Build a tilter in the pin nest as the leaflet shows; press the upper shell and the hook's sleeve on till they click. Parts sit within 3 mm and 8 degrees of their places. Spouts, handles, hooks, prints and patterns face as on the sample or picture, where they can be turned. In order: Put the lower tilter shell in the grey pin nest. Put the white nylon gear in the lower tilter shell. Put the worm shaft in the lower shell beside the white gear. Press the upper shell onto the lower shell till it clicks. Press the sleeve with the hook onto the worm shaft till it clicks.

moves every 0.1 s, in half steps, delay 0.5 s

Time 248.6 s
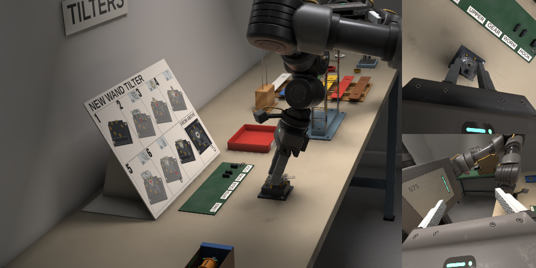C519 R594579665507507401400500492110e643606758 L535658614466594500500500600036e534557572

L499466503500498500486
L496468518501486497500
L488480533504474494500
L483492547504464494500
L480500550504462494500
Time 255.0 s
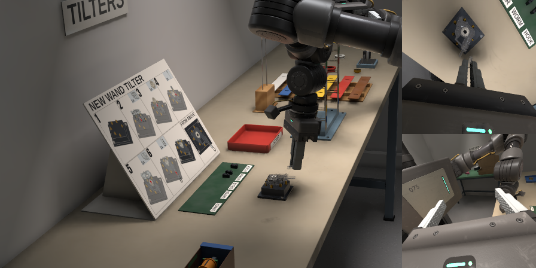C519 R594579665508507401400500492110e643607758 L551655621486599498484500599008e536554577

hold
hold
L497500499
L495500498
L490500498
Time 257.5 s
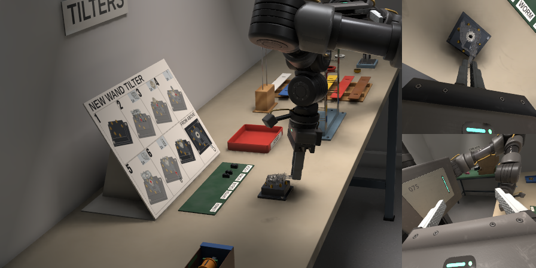C519 R595578665507507401400500493110e643606758 L549659617487599500498500600007e534558571

hold
L479504497
L488502499500498504500
L497502499
L504502498498500501500
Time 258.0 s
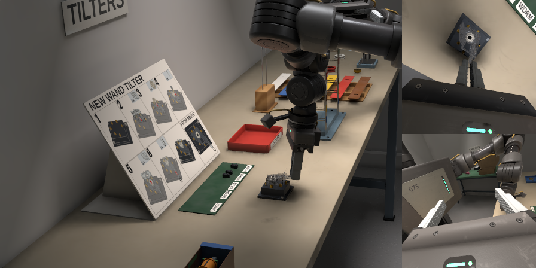C519 R595578665507507401400500493110e643606758 L548659616487599500498500600008e534558571

L506500499
L506500499500502500500
hold
L502500499502500499510
L500500500500500500508
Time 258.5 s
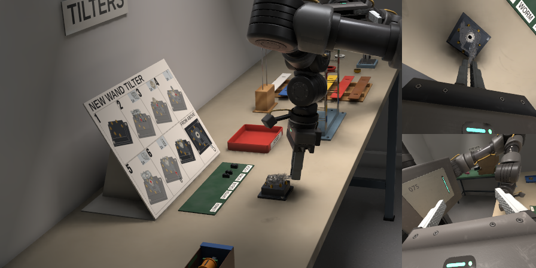C519 R594579665508507401400500492110e643606758 L549659616486599500497500600008e534557572

hold
hold
L500498500
L502484499
L502466499501500502529
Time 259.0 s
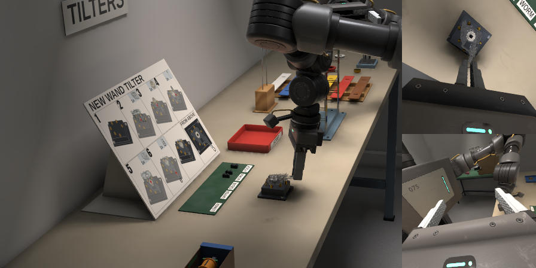C519 R594579665508507401400500492110e643606758 L550659616486599500497500600008e534557572

L511450499499502507500
L520442499500504513500
L522446500499504516500
L518458500499504512500
L509476500499502507500
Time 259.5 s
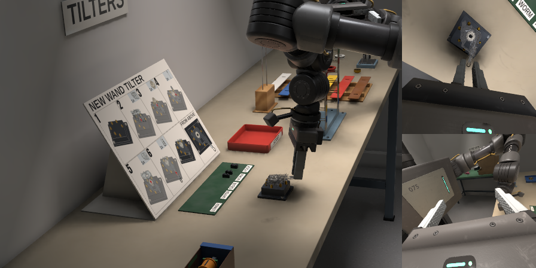C519 R594579665508507401400500492110e643606758 L550656616486599500498500600017e535555572

hold
hold
hold
hold
L493518499500500496473
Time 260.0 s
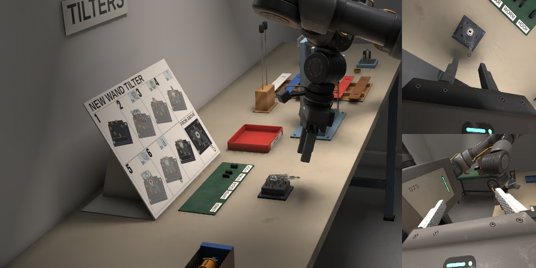C519 R594579665508507401400500492110e643606758 L554645616476597500501500600045e539545577

L484536499500500491500e487530482
L479548497499500489500e482540478
L478548500500500491500
L487540500
L491530500501502497500
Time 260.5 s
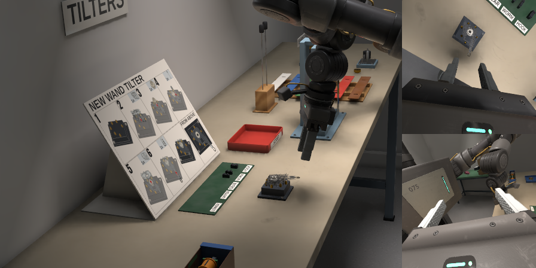C519 R594579665508507401400500492110e643606758 L554645616476597500501500600045e539545577

L496524500
L496524500
hold
L500506500
hold
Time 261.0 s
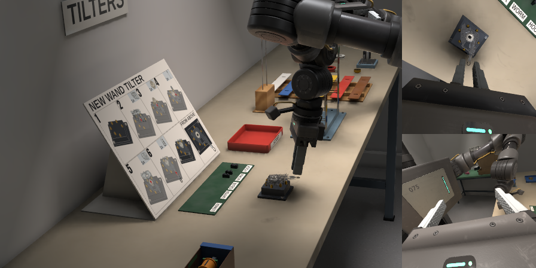C519 R594579665507507401400500493110e643606758 L549657616483598500501500600018e535555573

L502500499500500500482
hold
L500500500
hold
hold
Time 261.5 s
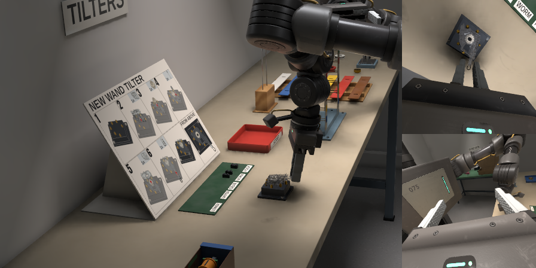C519 R594579665508507401400500492110e643606758 L549660616483599500501500600018e535558573

hold
hold
hold
hold
L502500499
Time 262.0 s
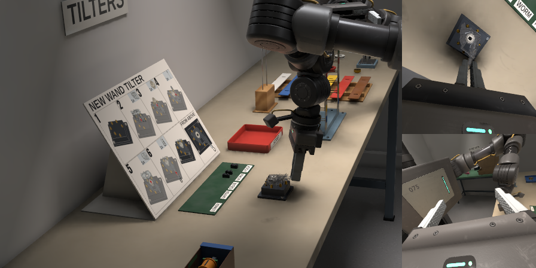C519 R594579665508507401400500492110e643607758 L549660616483599500501500600008e535558573

hold
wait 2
L500500500500500500510
L500500500500500500508
hold
hold
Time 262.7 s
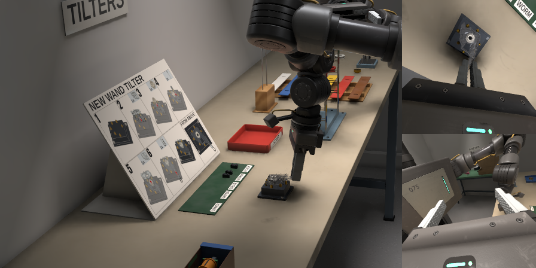C519 R594579665507507401400500492110e643607758 L549660616483599500501500600008e535558573

L502490499
L502474499
L507456501500500504529
L518444500500500509500
L525442501501500511500
L525450501500500509500
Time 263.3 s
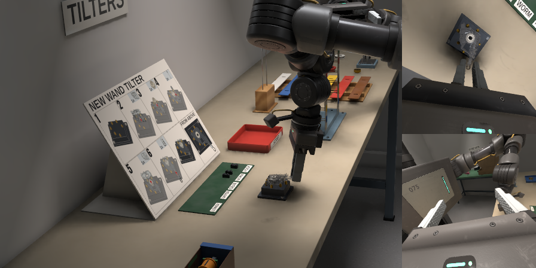C519 R594579665508507401400500492110e643606758 L549660616483599500501500600016e535558573

L518466500
L507484501499500503500
hold
L499502498
hold
